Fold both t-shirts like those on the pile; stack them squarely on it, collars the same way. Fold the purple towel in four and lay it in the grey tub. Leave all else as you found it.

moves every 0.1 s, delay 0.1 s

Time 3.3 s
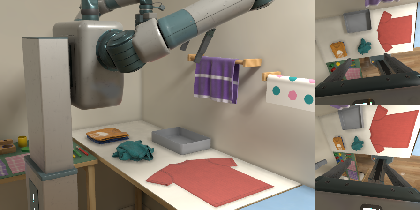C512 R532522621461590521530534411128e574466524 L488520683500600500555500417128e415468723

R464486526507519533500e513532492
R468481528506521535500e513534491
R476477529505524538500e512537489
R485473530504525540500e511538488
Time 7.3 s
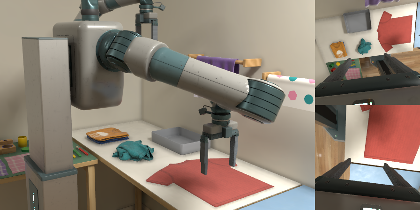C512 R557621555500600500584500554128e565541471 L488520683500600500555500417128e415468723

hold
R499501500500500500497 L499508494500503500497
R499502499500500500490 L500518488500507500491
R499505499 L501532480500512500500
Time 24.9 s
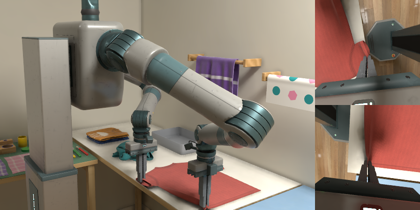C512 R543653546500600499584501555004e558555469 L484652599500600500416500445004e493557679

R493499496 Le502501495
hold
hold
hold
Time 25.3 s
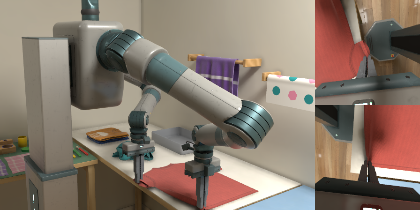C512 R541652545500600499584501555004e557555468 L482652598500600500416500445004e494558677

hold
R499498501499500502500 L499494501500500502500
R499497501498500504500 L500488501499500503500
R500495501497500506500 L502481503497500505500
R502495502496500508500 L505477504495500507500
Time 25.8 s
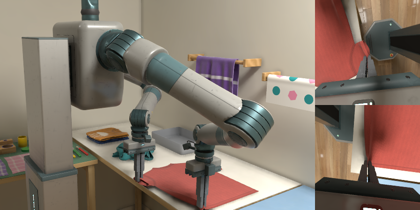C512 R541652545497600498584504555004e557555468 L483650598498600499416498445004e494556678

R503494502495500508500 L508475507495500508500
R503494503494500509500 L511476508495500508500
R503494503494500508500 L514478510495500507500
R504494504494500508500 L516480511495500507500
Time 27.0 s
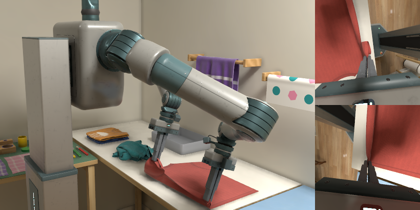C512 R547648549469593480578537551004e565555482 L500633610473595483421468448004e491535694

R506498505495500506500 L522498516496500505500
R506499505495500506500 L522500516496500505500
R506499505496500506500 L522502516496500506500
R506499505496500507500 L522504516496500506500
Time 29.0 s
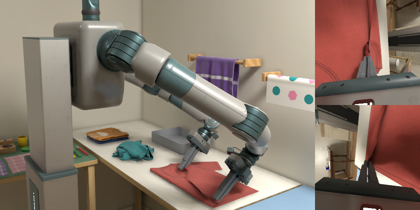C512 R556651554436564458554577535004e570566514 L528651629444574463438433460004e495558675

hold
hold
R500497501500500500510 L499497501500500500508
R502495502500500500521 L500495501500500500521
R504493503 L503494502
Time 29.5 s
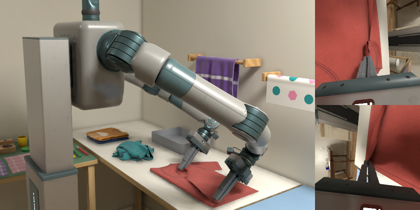C512 R556651555436564458554577535014e570566514 L528651629444574464438433460012e495558675

R506494504 L506494504
R508495506 L508496506
R509497507 L509497507
R509498507 L509498507
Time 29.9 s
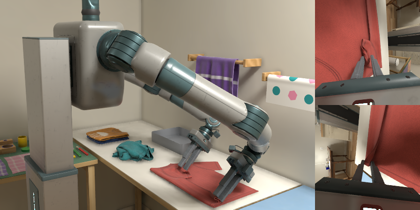C512 R558649556435564459554577535025e570565515 L530650630444574464438433460025e496557674

R509498507500500500503 L510498507500500500503
R509498507 L510499508
R509498507 L510499508
R509499507 L509499508
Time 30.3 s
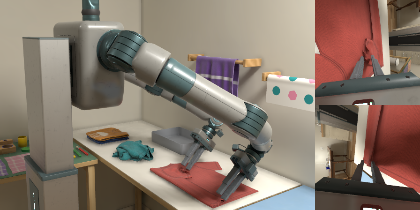C512 R562649558435564459554577535028e571565519 L534649632444574463438433460028e498557669

R508499506 L509499507
R507499505 L507498506
R505499504 L505498504
R502499503 L502498503
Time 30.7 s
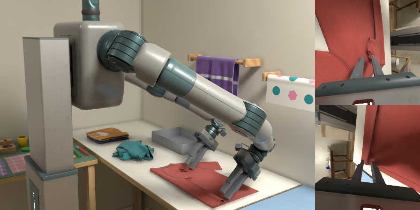C512 R565649560435564459553577535028e571565523 L538649635444574463438433460028e501558663

hold
hold
hold
hold
hold
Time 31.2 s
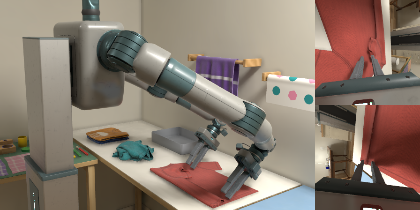C512 R566649561435564459554577535028e571565525 L539649636444574463438433460028e502559661

L497498500
hold
hold
hold
R501495502501500497500 L499495501502500497503
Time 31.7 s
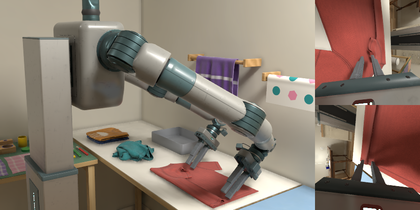C512 R566649561435564459554577535028e571565525 L539649636444574464438433460028e502558661

R504491503503500494503 L502491503504500494505
R509486507506500490500 L506486506506500491500e496476532
R512483509508500487500 L510483508507500488504e497471532
R515482511510500485500 L513482510508500487500
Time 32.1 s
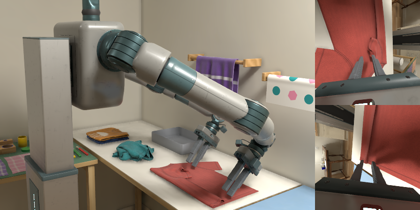C512 R568646563441571461559571538031e572562521 L541647637449580468433440456037e500554669

R517484512510500485503 L515483511508500486503
R517488513510500485500 L516487512508500486500
R519491514509500485500 L517491513508500486500
R520494514509500485500e504488489 L519494513508500487500
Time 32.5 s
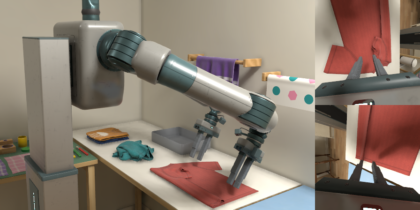C512 R574642567455584470571554546034e574556513 L547641641463590477424456451040e499544680

R520497515510500485500e503489489 L520497514508499487500
R522499515510500485500 L522498515508500488500
R523499516510500485500 L523499517508500488500
R524499518510500485500 L525500517507500488500e503491499
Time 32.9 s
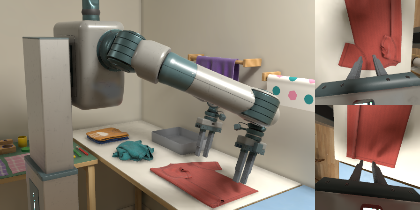C512 R582641572472594481579534551034e575552508 L554641646477596486419473448040e498538684

R524500519510500485500 L526501518507500488500
R525501520510500485500 L529500520507500488500
R526501519510500485500 L529501520508500488500
R523501517509500487500 L525501518507500489500
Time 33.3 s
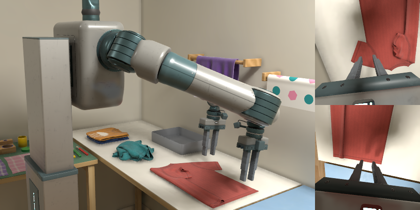C512 R591641578489599492583514554034e575551505 L564641652491599494417489446040e499535684

R517501513507500490500 L519501513505500492500
R510500508504500494500 L511500508503500495500
hold
hold
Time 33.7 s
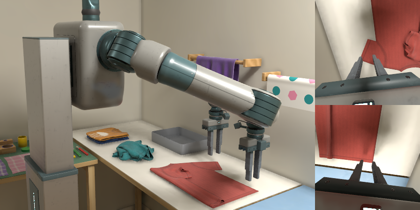C512 R597642582500600499584500554034e575551504 L571642657500600500416500446040e499535683

hold
hold
R501506503 L501506505500500500495
R503514505500500500497 L503514509500500500492
R504521505 L504521510
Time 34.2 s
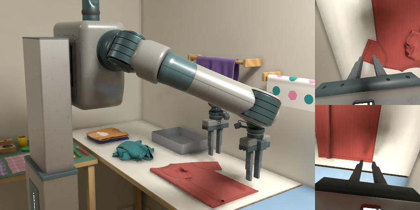C512 R598642583500600500584500554034e575552504 L571642657500600500416500446035e499535683

R502523504 L503523507e503520485
R500524502 L501524504e503519484
R499523500 L499523501
R499516500 L498516500
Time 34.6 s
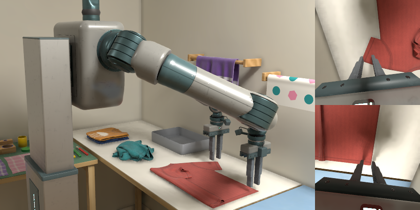C512 R599650584500600499584501554031e574556508 L573650660500600500416500446032e500541679

hold
hold
hold
hold
R499499500 L499499500
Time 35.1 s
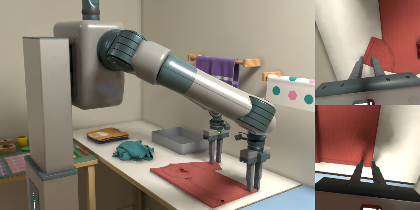C512 R599655584500600500584500555031e573558509 L573655660500600500416500446032e500545677

R499500500 L499501500
R499502500 L499502500
R499502500 L498503500
R499503500 L498502500
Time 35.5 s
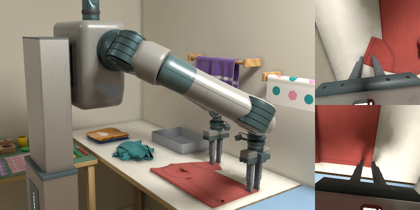C512 R599655584500600500584500554031e573558509 L573655660500600500416500446032e500545676

L498503500
R498502500500500500496 L498502499500499500495
R497502499 L497502499
R497502498500500500494 L496502498500500500494
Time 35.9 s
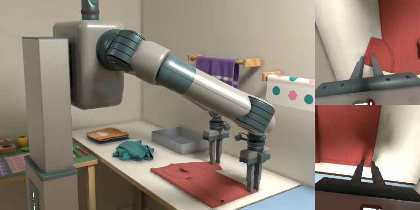C512 R599655584500600500584500554027e573558509 L573655660500600500416500445027e500545676

R496502498 L495502498
R496502498500500500495 L495502498500500500495
R495502497 L494502497
R495502497500500500494 L494502498500500500494
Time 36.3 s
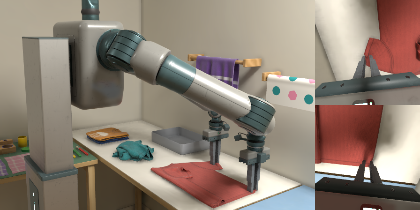C512 R598655584500600500584500554016e573558508 L572655659501600500416501445017e500545677

R494502497 L494502497
R495502497500500500497 L494502498500500501497
R494502497 L494502498
R495502497500500500495 L494502498499500501495
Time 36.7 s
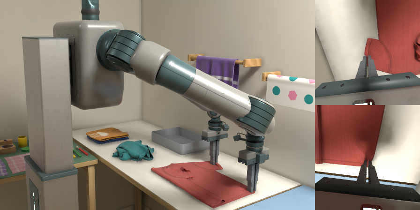C512 R597655583500600500584500554007e572558507 L571655658500600501416501445007e500545678

R494502497 L494502498499500500500
L495502498
hold
hold
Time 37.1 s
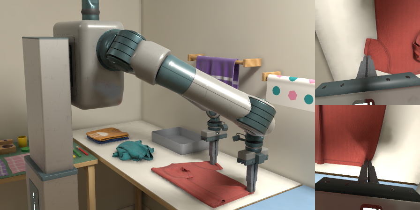C512 R596655582500600500584500554003e572558506 L570655658501600500416500445004e499544678

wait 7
R497501499501499498500 L496497499501500499500
R497499498502499497500 L495491498502500498500
R496496498503499495500 L494482497504500495500
R495494497504500493500 L493475497504500494500
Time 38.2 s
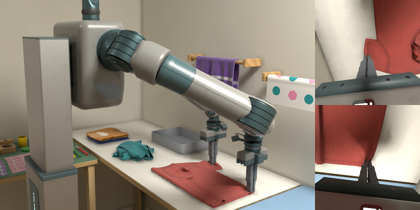C512 R596655582502600502584497555003e572558505 L570654657502600502416503445004e499543680

R495492498505500492500 L490472495505500493500
R495491498505500492500 L487473493504500493500
R495491497505500492500 L484475491504500493500e498473513
R494492497505500493500 L483478490504500493500e496475512
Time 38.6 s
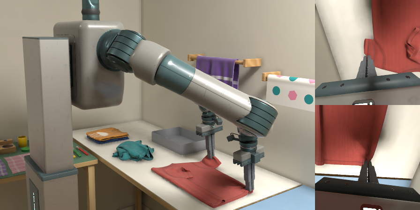C512 R595653581511599507583487554003e571557499 L566645655511599507417513446004e497534687

R493493496505500493500 L481479489504500494500e497478509
R493492496505500493500 L480481488504500494500e497484507
R492493496504500493500 L479482488504500494500e498485506
R492494496504500494500 L478485488504500494500
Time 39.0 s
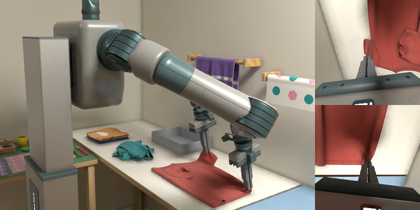C512 R593650580520597513581476553003e569557492 L561638652519597512418523447004e496525691

R492495496504500494500 L478486487504500494500
R492494496504500494500 L477487486504500495500
R491495495504500493500 L477489485504500495500
R491495495504500493500 L476490485504500494500
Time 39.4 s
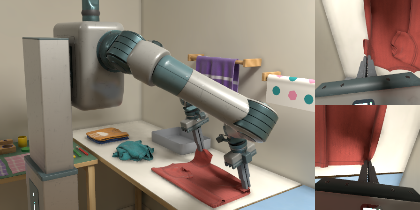C512 R590649579527595517579468552003e567557487 L553633647526595517420531448004e495521693

R491496495504500494500 L475492485504500494500
R491497495504500494500 L475494486504500494500
R492497495504500494500 L475496486504500495500e504505494
R491497496504500493500 L476498485504500494500e505509492
